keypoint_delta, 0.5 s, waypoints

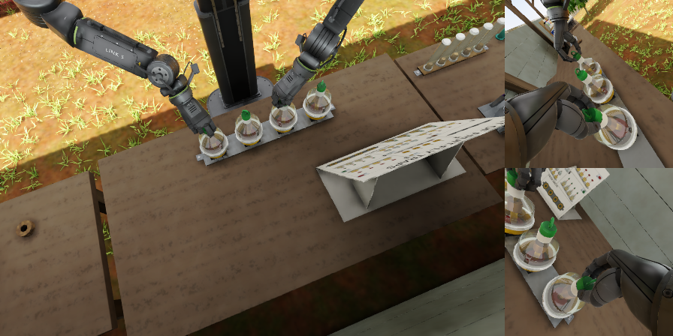R -192 688 413, -1 100 1, 65 1 -76, 19, tips 13 23 104, 20 54 105, 5 56 105, -8 34 49, -18 34 44. L 40 687 498, 2 100 0, 87 -2 49, 19, tips 13 -23 104, 20 -55 105, 5 -54 105, -8 -34 48, -18 -34 44. Base. Camera 841, -8 92 38, 100 8 0

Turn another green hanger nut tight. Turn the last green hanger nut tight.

R500500497531500491470499503t503518494i498491497m500492497r500501499l500501499 L502500502485501475506500524t500481494i499509497m500510496r500499499l500500500 B500500500
